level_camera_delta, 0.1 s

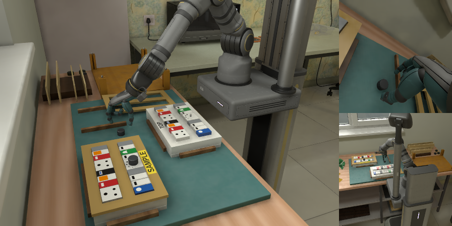R -161 455 816, -1 100 0, -98 -1 20, 34, tips 12 7 104, 13 71 105, 6 36 62. Base. Camera 1321, 0 46 89, 100 0 0

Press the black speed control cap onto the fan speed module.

R499506499500500499500t500500500i500500500m500500500 B500500500
